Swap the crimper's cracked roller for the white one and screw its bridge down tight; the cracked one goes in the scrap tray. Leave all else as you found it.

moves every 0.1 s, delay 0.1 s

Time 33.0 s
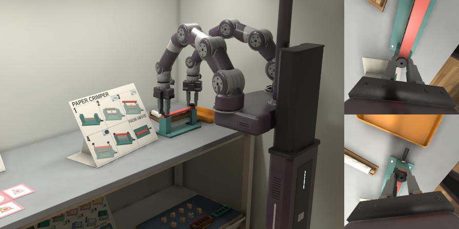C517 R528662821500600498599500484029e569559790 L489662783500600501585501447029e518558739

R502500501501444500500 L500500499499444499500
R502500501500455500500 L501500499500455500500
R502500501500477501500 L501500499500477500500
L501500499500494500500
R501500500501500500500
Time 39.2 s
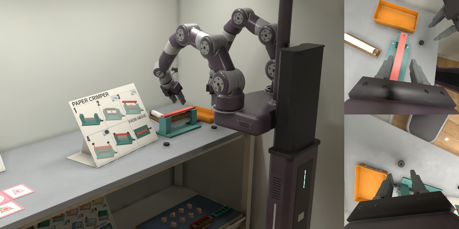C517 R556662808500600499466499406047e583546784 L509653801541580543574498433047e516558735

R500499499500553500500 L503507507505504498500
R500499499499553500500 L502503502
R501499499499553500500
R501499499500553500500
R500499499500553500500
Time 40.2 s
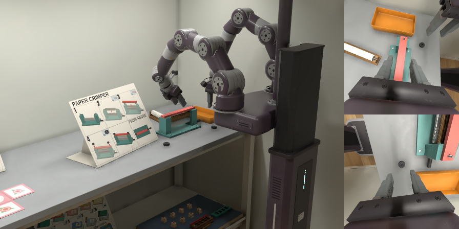C517 R556662808500600500426500568047e583545784 L510655804546577545570500429047e514564737

R501500499
hold
hold
L500502499
L500507499
L499513499
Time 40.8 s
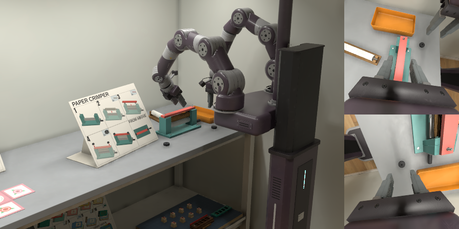C517 R556662808500600500431500573047e582546784 L510656804546577545570500429047e514565738

L499518499
L500518498
L500514498
L500509499
L501506500
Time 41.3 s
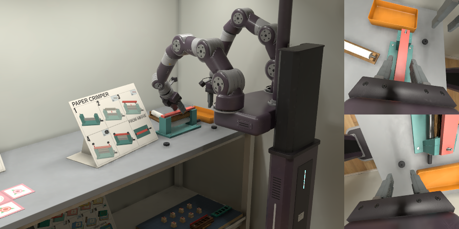C517 R556662808500600500431500573047e582546784 L510665804546577545570500429047e512571739

hold
L501500499
L501499499501500500460
L500499499501500500460
L500499499500500500468
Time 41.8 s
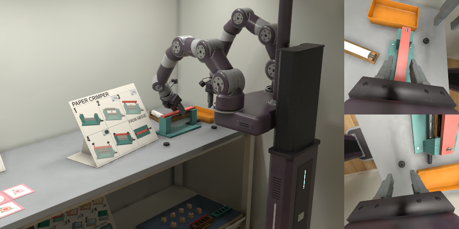C517 R556662808500600500431500573047e582546784 L510666804546576546570500429032e512572740

hold
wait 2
L501497499
L501495499
L501490499
L501485499
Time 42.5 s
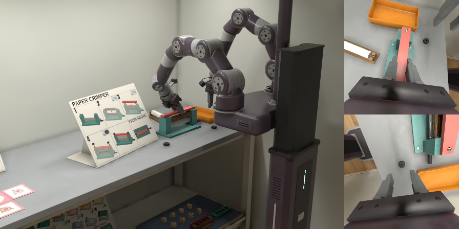C517 R556662808500600500431500573047e582546784 L510666804546576546571500429025e512571739

L500481499
L500479498
L501479492500501500500
L501479484
L500482470500502501500
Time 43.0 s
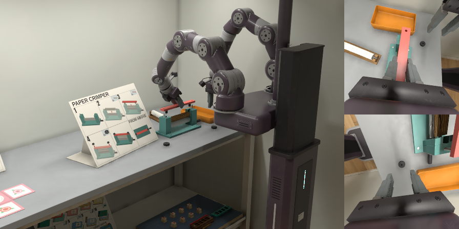C517 R556662808500600500431500573047e582546784 L510655802546577545570501429025e514562735

R499497499499500501500 L500485457499503501500
R494492497497500503500 L501489451499503500500
R486485496495500505500 L501492449
R472479494492500508500 L501494448
R460476491488500511500 L501495448500501499500
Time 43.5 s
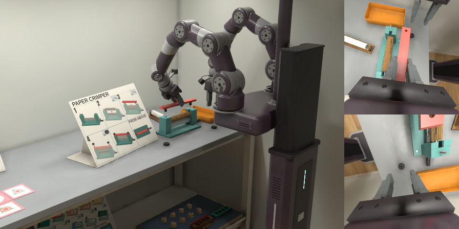C517 R551658807494600494431500573047e584544783 L509649778546577544568501427025e514551721

R452481488486499513500 L501496449500500498500
R447489488486499514500 L501497452500498498500
R445498488486500515500 L501498461
R446505488486500515500 L501498474500499499500
R451513489486500514500 L501499487
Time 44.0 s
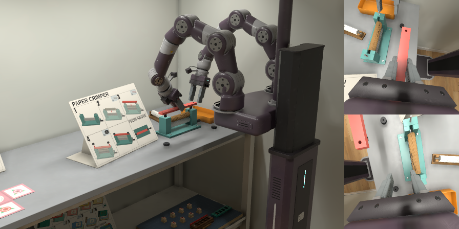C517 R524652802471591471430501572047e576552788 L508648755546576546570501428025e514546708

R457520490486500514500
R469521493489500512500
R481516495493500509500
R492509497496501505500
hold
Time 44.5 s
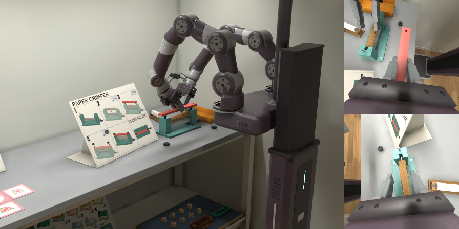C517 R506660799456578455429500571047e569566793 L508648753547576546570500429025e514546707

hold
R501499500
R501500500
R500504499
R500509499
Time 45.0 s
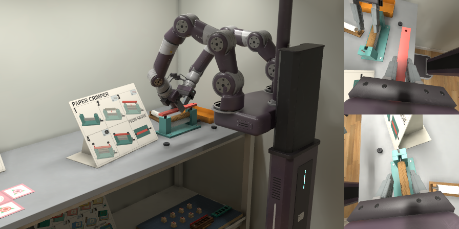C517 R505661799454576455430500572047e568568794 L508648753547575546570500429025e514546707

R500515499
R500520498501499500500
R500518498
R501514500
R502509500
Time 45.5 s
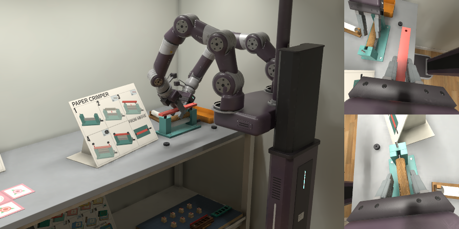C517 R504670798455577455429500571047e566575795 L508648753547575546570500429025e514546707

R501504500
hold
hold
R501499499500500500460
R501499499500500500460
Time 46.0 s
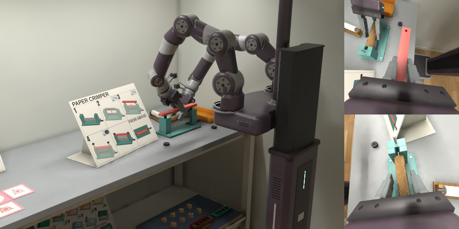C517 R505672799454577455430500571047e565576795 L508648753547575546570500429025e514546707

R501499499500500500462
hold
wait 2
R501497500
R501495500
R501489499
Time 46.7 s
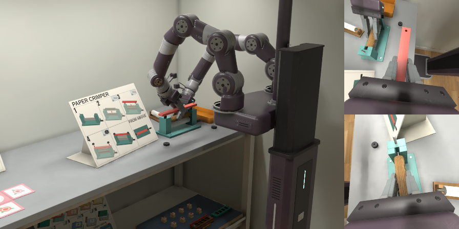C517 R504672799455577455430500571026e565576795 L508648753547575546570500429025e514546707

R501483499
R501478500
R502476500
R503474502499503500500
R504472506500506500500
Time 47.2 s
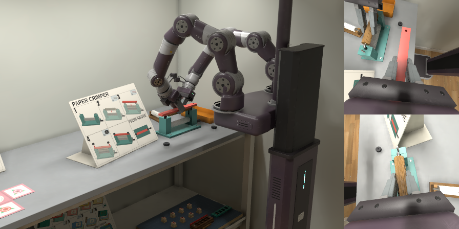C517 R505662799454577455430500572026e567569794 L508648753547575546570500429025e514546707

R507471513500511500500
R510470520500516500500
R513473526500519500500
R516478530500519500500
R518484533500519500500
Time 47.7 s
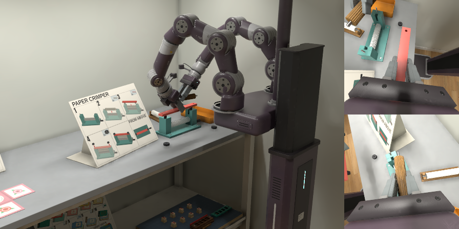C517 R511647810443577471455500589026e578554792 L508648753547575546570500429025e514546707

R519490535500519500500
R520496536500519500500
R521500536500519500500
R521505536500520499500 L501499499
R521509535501520499500
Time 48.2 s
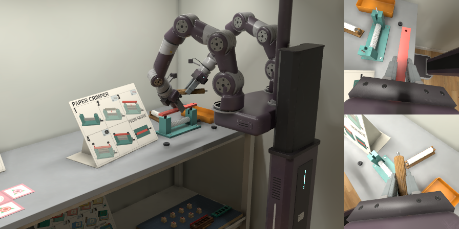C517 R522646829436576492489501599026e587551795 L508648753547575546570500429025e514546707

R521514534501520500500
R520517532501520500500
R519522530500520499500
R518525528500520499500
R516527526501520500500
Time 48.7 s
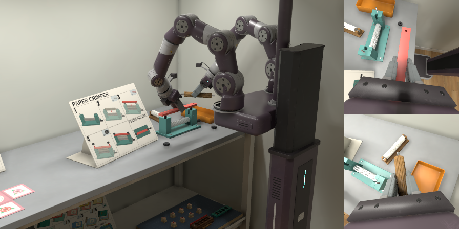C517 R531655844437577513522501598026e590556799 L508648753547576546570500429025e514546707

R515530523501519500500
R514532519501519500500
R512532515501519499500
R509525510500515499500
R506517505500510500500
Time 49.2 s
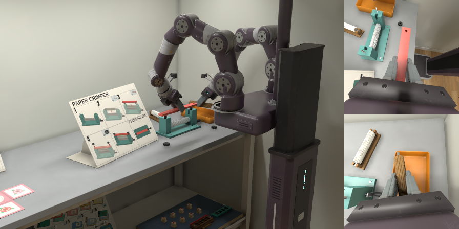C517 R538672856446577534554501584026e590570801 L508648753547576546570500429025e514546707

R503508502501505500500
R501502500
hold
hold
R499499504500501500500
R498498509
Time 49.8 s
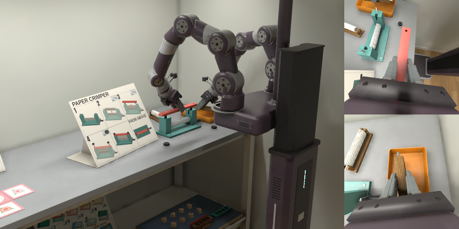C517 R539675857448577538559500580026e590575800 L508648753547576546570500429025e514546707

R498498510500501500500
R498498510
R499499505
hold
hold
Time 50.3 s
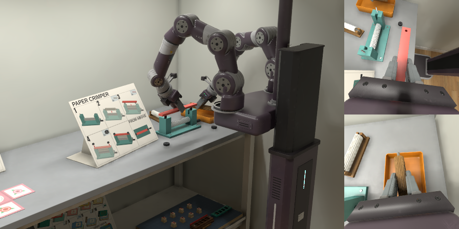C517 R538675862449577539560500580026e589576803 L508648753547576546570500429025e514546707

hold
hold
R500499500
R500501500
R501502499
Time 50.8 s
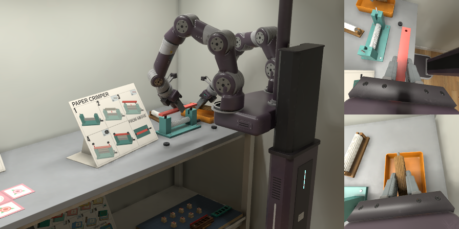C517 R538675862449577539560500580026e589576803 L508648753547576546570500429025e514546707

R501503499
R501504499
R501505498
R501504498
R500504499
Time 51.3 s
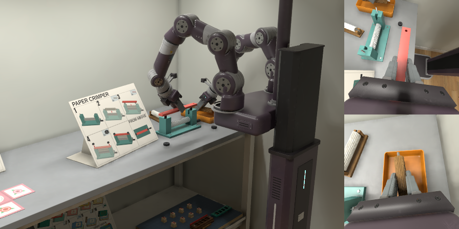C517 R538678862449577539560500580026e588579803 L508648753547576546570500429025e514546707

R500504499
R501504499
R501504499
R501504499
R501504499
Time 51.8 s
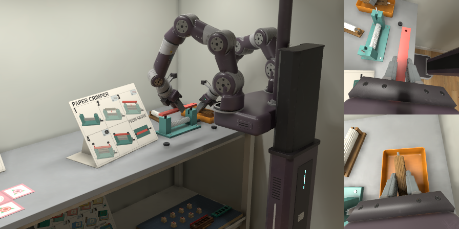C517 R538681862449577539560500580026e588582804 L508648753547576546570500429025e514546707

R501504499
R501504499
R501504499
R500504499
R500504500
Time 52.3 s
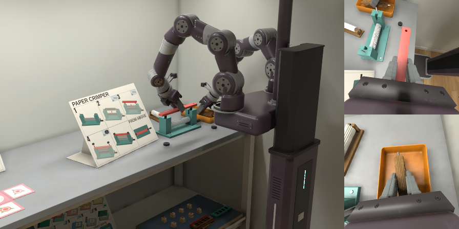C517 R538684862449577539560500580026e588584804 L508648753547576546570500429025e514546707

R501504499
R501504499
R501504499
R501505499
R501499499
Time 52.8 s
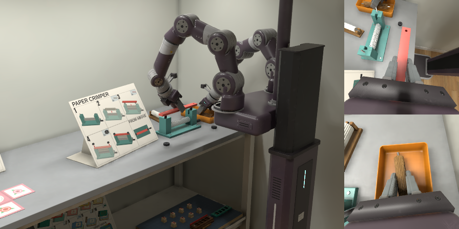C517 R538686862448576539560500580026e588586804 L508648752547575546570500429025e513546707

hold
hold
hold
hold
hold
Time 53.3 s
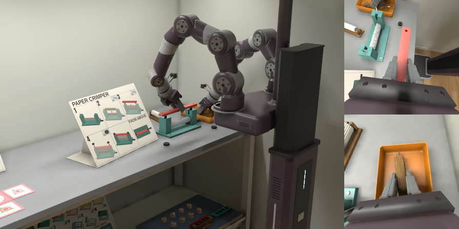C517 R538686862448576539560500580026e588586804 L508648753547576546570500429025e514546707

R501499498500500500518
hold
hold
hold
R501498499
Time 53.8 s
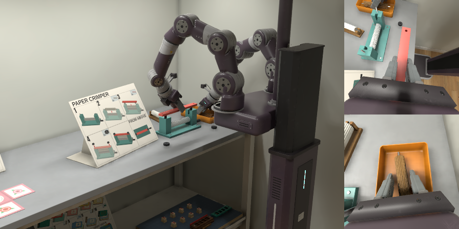C517 R538686862448576539561500580044e588586804 L508648753547576546570500429025e514546707

R501494500
R500487500
R500478499
R495472497499501499508
R486469493498503498500
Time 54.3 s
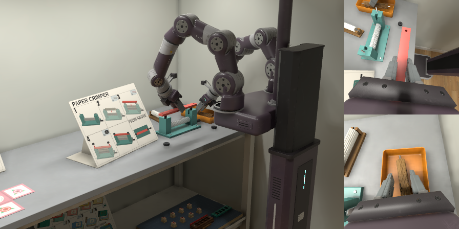C517 R537679862449577539561500579044e588581803 L508648753547576546570500429025e514546707

R474472489498505497500
R462477483498506496500
R455484480498507497500
R451490478499508497500
R451494478500509498500
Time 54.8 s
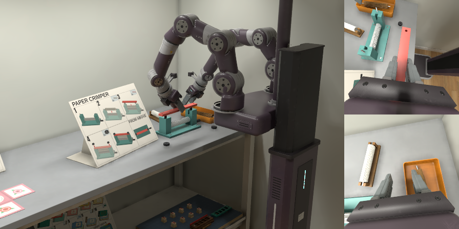C517 R516668854458581541570500571052e574571796 L508648753547576546570500429025e514546707

R451497478501509500500
R452501479502510501500
R453505480503511503500
R459508483504511504500
R470508487504509504500
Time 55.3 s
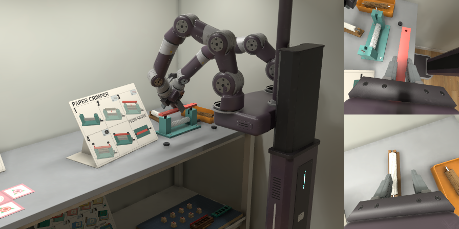C517 R492669845465579550582499558052e561580787 L508648753547576546570500429025e514546707

R483506493502505503500
R493502497
hold
hold
hold
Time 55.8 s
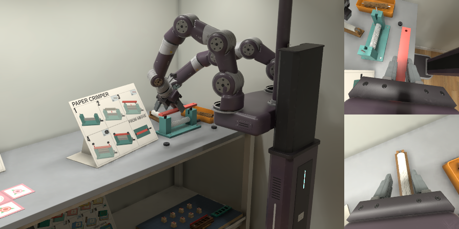C517 R485671842467577554585500552052e556590783 L508648753547575546570500429025e514546707

hold
hold
R502499501
hold
R501499501
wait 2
